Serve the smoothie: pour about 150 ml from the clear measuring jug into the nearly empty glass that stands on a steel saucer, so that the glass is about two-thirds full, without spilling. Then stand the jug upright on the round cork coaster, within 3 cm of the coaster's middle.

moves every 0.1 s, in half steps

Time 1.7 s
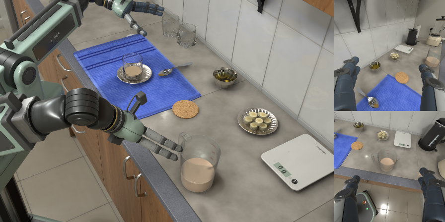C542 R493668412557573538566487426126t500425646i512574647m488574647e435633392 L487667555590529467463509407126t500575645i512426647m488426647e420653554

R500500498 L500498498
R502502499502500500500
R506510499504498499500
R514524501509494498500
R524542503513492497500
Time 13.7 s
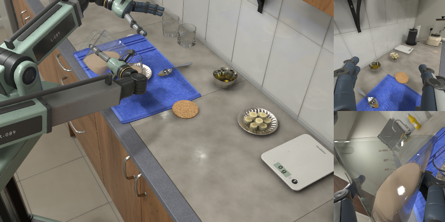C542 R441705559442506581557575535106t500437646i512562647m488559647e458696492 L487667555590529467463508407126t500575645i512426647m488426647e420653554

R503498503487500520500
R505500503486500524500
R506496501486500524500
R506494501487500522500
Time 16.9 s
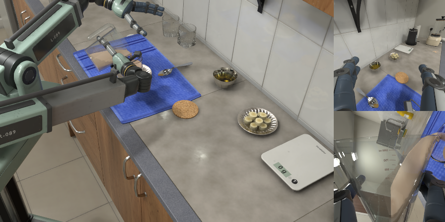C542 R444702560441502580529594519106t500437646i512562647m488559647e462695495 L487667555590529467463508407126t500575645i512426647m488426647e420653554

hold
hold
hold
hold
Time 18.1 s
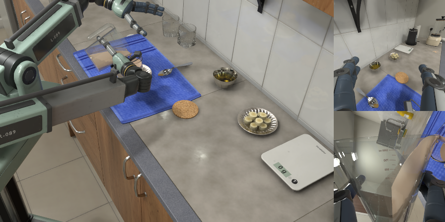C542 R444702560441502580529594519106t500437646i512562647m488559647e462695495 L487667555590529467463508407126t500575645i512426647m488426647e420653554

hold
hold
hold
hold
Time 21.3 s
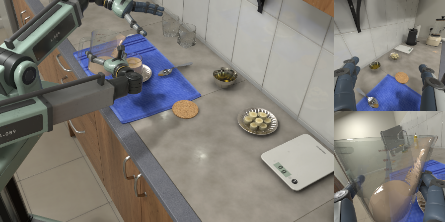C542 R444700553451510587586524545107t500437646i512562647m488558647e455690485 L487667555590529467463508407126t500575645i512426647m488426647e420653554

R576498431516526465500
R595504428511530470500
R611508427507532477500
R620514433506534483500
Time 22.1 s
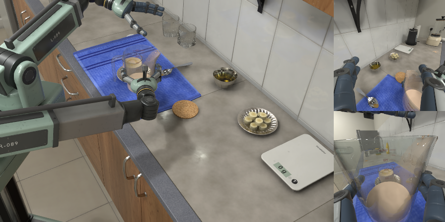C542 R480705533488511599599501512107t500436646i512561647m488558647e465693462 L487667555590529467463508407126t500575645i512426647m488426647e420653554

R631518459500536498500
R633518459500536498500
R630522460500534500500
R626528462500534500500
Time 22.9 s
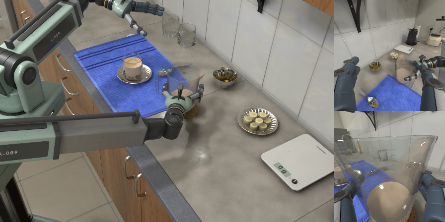C542 R518716522521511597598500479107t500436646i512561647m488558647e482701453 L487667555590529467463508407126t500575645i512426647m488426647e420653554

R526530487
R510516492
R503506497
hold
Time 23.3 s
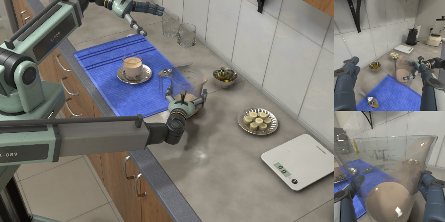C542 R520719521524511597597500476107t500436646i512561647m488558647e484705453 L487667555590529467463508407126t500575645i512426647m488426647e420653554

hold
hold
R499498498
R499504498
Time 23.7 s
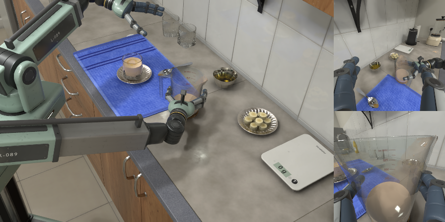C542 R520719521524511597597500476107t500436646i512561647m488558647e484705453 L487667555590529467463508407126t500575645i512426647m488426647e420653554

R500508498
R500512498
R500512498
R499510498
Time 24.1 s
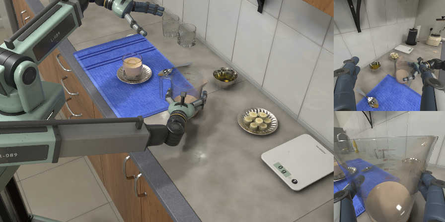C542 R520721521523511597597500476106t500436646i512561647m488558647e484707453 L487667555590529467463508407126t500575645i512426647m488426647e420653554

R499510498
R500496498
hold
hold
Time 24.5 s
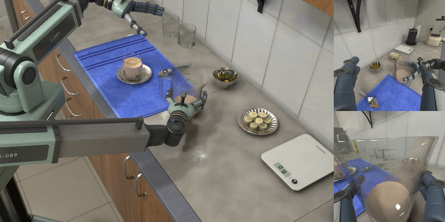C542 R520721521523511597597500476106t500436646i512561647m488558647e484707453 L487667555590529467463508407126t500575645i512426647m488426647e420653554

R500496500
hold
hold
R499498498t500518502i500484502m500482501
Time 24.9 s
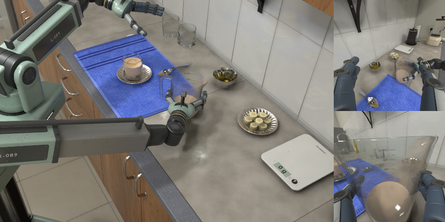C542 R520721521523511597597500476107t500436646i512561647m488558647e484707453 L487667555590529467463508407126t500575645i512426647m488426647e420653554

Rt500502500i500498500m500498500
Rt500498500i500502500m500502500
Rt500497500i500504500m500504500
Rt500493501i500509501m500511501
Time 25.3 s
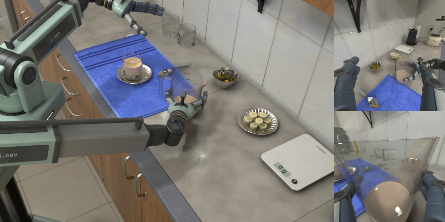C542 R520721521523511597597500476115t500432645i512566647m488562647e484707453 L487667555590529467463508407126t500575645i512426647m488426647e420653554

Rt500492500i500509500m500513500
Rt500494500i500508499
Ri500503499
hold
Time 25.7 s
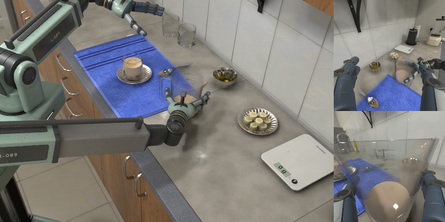C542 R520721521523511597597500476126t500424645i512575646m488574647e484707453 L487667555590529467463508407126t500575645i512426647m488426647e420653554

Ri500499500
R499498496
R498498491
R497498479
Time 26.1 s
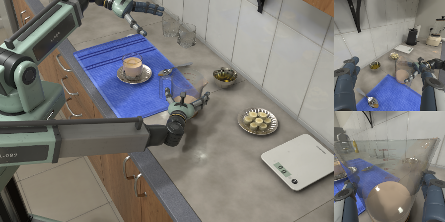C542 R520721521523511597597500476126t500424645i512574646m488574647e484707453 L487667555590529467463508407126t500575645i512426647m488426647e420653554

R494496464
R490492446
R486486429
R481480413
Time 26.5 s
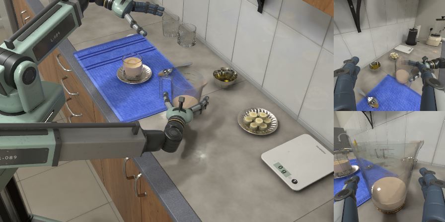C542 R518720512524511597597500476126t500424645i512574646m488574647e482706446 L487667555590529467463508407126t500575645i512426647m488426647e420653554

R478470402
R476462398
R478458402
R479458413
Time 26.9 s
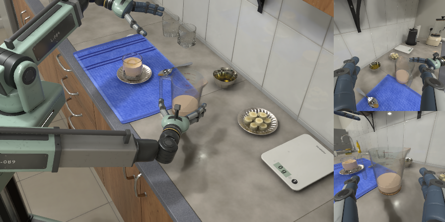C542 R514714496524511597597500476126t500424645i512574646m488574647e477702433 L487667555590529467463508407126t500575645i512426647m488426647e420653554

R484460428
R488466446
R492474463500500500500
R495482476
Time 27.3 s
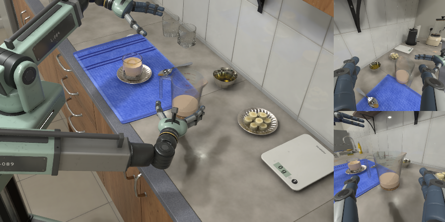C542 R512709488524511597597500476126t500424645i512574646m488574647e474697424 L487667555590529467463508407126t500575645i512426647m488426647e420653554

hold
hold
hold
hold
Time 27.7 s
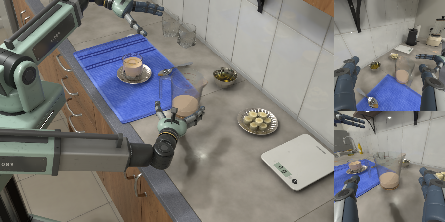C542 R512709487524511597597500476126t500424645i512574646m488574647e474696423 L487667555590529467463508407126t500575645i512426647m488426647e420653554

hold
hold
hold
hold
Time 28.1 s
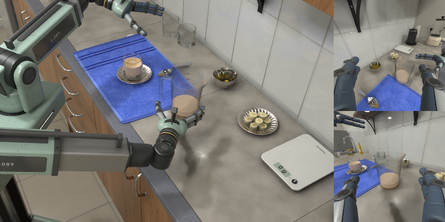C542 R512709487524511597597500476126t500424645i512574646m488574647e474696423 L487667555590529467463509407126t500575645i512426647m488426647e420653554

hold
hold
hold
hold
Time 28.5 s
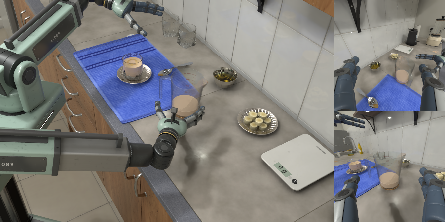C542 R512709487524511597597500476126t500424645i512574646m488574647e474696423 L487667555590529467463508407126t500575645i512426647m488426647e420653554

hold
hold
hold
hold
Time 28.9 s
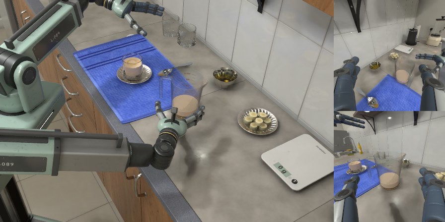C542 R512709487524511597597500476126t500424645i512574646m488574647e474696423 L487667555590529467463508407126t500575645i512426647m488426647e420653554

done
